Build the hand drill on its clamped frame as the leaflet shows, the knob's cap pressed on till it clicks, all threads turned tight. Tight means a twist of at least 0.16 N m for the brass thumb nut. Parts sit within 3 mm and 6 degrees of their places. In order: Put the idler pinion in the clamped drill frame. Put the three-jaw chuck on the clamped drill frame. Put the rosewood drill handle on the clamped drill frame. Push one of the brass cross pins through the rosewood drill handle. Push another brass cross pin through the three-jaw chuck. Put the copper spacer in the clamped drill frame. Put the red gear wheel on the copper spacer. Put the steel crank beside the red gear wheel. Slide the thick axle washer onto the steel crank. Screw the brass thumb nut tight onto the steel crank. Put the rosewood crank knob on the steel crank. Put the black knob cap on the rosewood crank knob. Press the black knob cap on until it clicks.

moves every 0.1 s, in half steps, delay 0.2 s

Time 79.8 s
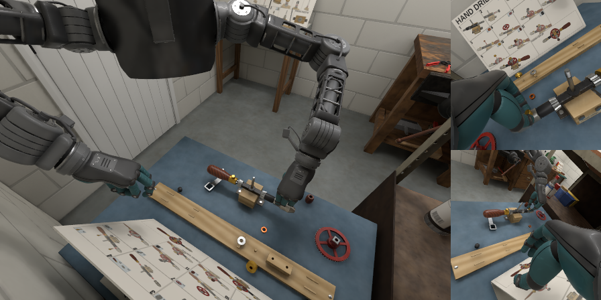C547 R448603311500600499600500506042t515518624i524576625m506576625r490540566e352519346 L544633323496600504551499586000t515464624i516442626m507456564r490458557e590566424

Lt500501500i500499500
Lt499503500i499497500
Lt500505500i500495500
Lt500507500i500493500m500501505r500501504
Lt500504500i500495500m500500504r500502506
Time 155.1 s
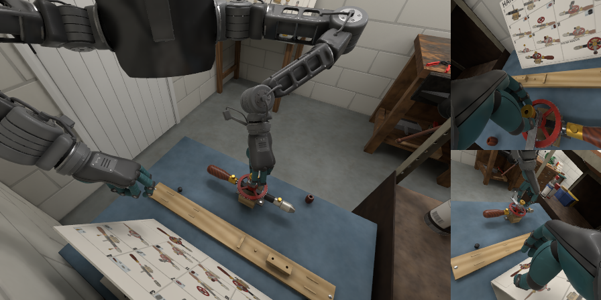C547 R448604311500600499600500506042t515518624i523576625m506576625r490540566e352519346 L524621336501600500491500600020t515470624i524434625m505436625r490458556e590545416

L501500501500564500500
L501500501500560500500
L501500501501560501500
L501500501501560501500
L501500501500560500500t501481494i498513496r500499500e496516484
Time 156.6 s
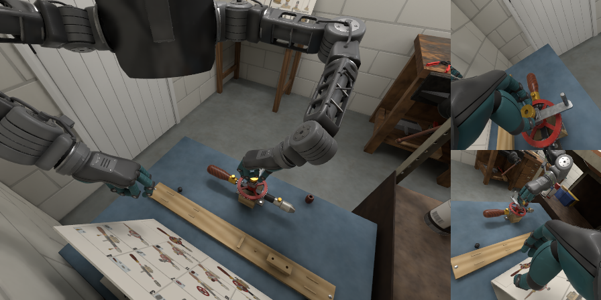C547 R448603311500600499600500506042t515518624i524576625m506576625r490540566e352519346 L525621335498600500589502455020t515470624i524434625m505436625r490457556e581548398

L500500500499612499500e444490440
L500500500499612499500
L499500499500612497500e457480463
L499500499500592497500t501489497i499507498m501505498
L500500500501550499500t500499500i500501500m500501500
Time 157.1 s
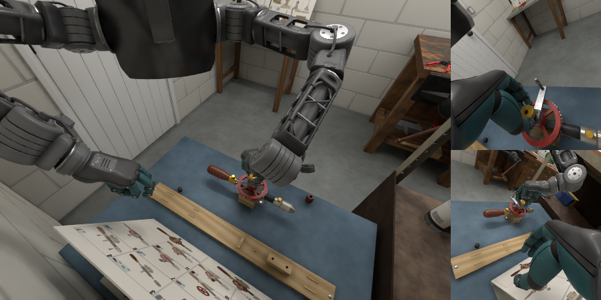C547 R448603311500600499600500506042t515518624i524576625m506576625r490540566e352519346 L525621335498600501499501400020t514470624i524435625m505436625r490457556e565546379

L501500499t500502500i500498500m500498500
Lt500503500i500496500m499496500
Lt500504500i500495500m500495500
hold
Lt500503500i500499500
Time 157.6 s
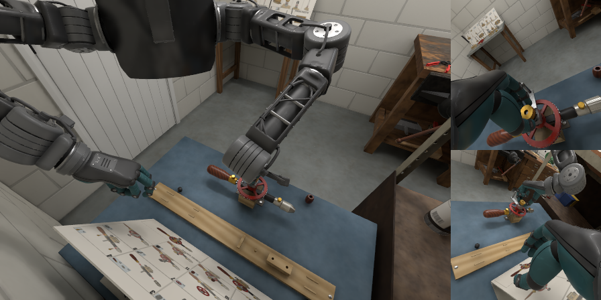C547 R448603311500600499600500506042t515518624i524576625m506576625r490540566e352519346 L525621335499600502467502405025t514473624i524432625m505433625r490457556e563545377

Lt501502500r500502504
L499500501500480500500r500503506
L500498503497436500500m501500500r500503507
Re500500500 L501498501497398500500r500501506e534510528
L503498500500384500500
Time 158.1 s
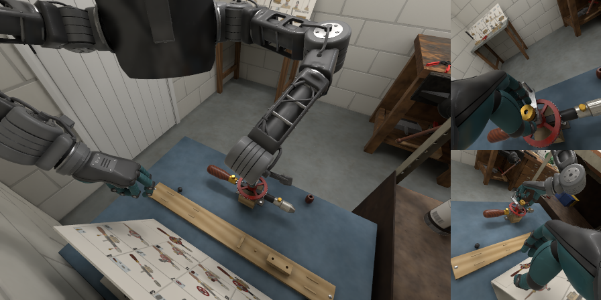C547 R448603311500600499600500506042t515518624i523576625m506576625r490540566e352519346 L525621335499600501486501401032t515477625i524430625m506430625r490460562e565546379

L503500500500384500500e552508550
L501500501501384501500r500500501
L501500501500382503500e562502576
L501500501500382503500
L501498501499382501500e558492591
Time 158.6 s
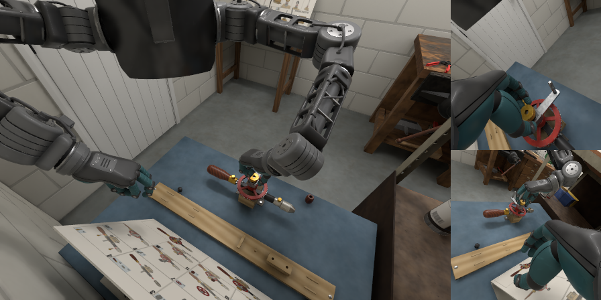C547 R448603311500600499600500506042t515518624i524576625m506576625r490540566e352519346 L525621335500600500578500438032t515477625i524430625m506430625r490460566e578548393

L501498501499382501500
L501498501499390501500
Re501500501 L500500503500404503500e526478569
L499498501499414501500
L500498500499422501500
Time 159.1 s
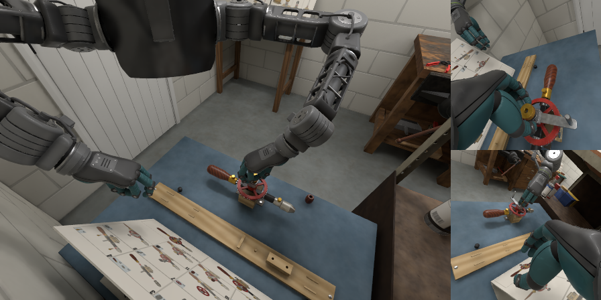C547 R448603311500600499600500506042t515518624i523576625m506576625r490540566e352519346 L525621336501600501595499531032t515477625i524430625m506430625r490460566e589545414

L499500501499432501500
L497500503500438500500
L499500501500438500500
L499500501500436500500
L499500499499434501500
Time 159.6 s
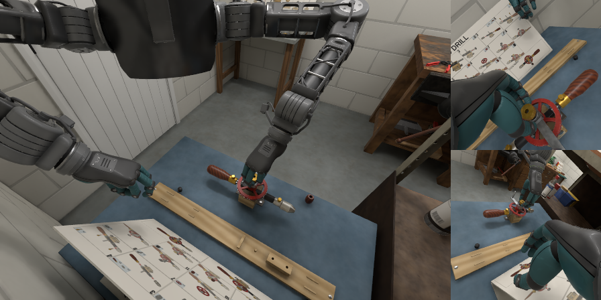C547 R448603311500600499600500506042t515518624i523576625m506576625r490540566e352518346 L525621336501600501559499581032t515477625i524430625m506430625r490460566e591541421

L499500499499432501500
L499500499499428501500
L499498499500416500500
L499498499500404500500
L497500497500394500500e465506410
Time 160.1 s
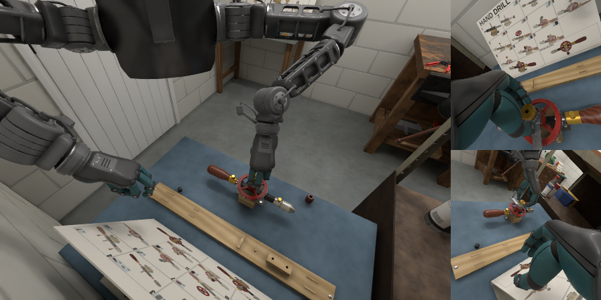C547 R448603311500600499600500506042t515518624i524576625m506576625r490540566e352518346 L525621336500600501499499600032t515477625i524430625m506430625r490460566e590544418

L497500497500388500500
L499500499500384500500e444512396
L499502501500382500500t500499500
L497502500501382499500t500494499i500502500m500503499e439522414
L497502500504388499500t500496500i500504500m500504500e438508424
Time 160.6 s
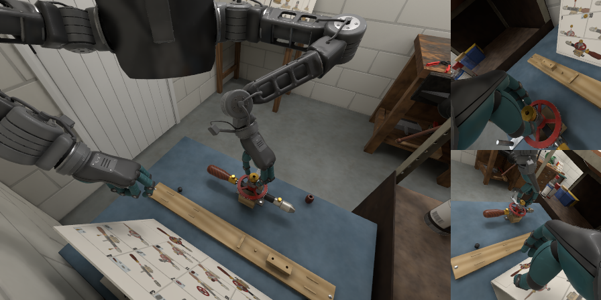C547 R448603311500600499600500506042t515518624i524576625m506576625r490540566e352518346 L525621335499600500415499553032t515477625i524430625m506430625r490460566e579548394

L497500500504424499500t500495500i500505500m500505500e457492450
L500498500t500499500i500505500m500504500
Lt500502500i500505500m500500499
Lt500497499i500501499m500502499
L500500500500500500500t501488498i499504499m500504499r500500499
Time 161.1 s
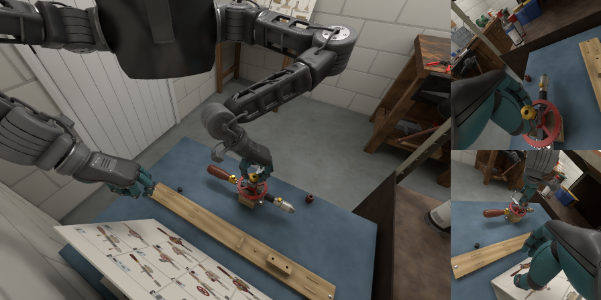C547 R448603311500600499600500506042t515518624i524576625m506576625r490540566e352519347 L525621335500600501400500502024t515474625i524435626m506434625r490460566e570548384

Lt501484496i499506498m500507498r500500497
Li499507498
Li499508498m499507498r500500497
L500500500r500500497
hold
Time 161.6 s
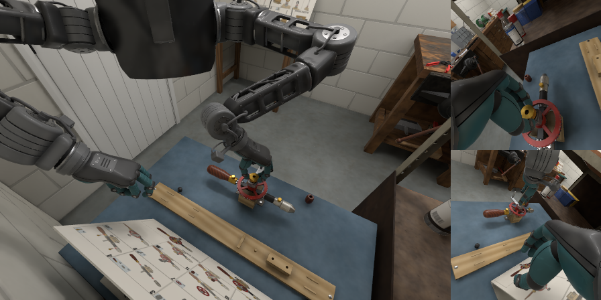C547 R448603311500600499600500506042t515518624i523576625m506576625r490540566e352519347 L525621335500600501400500502021t515471624i524435625m507435625r490460563e570548384

Lr500500497
hold
L501500501500504500500r500499497
L501502501500540500500
L503502503501584501500
L503502503500610500500t502485496m500507497r500499499e553472566
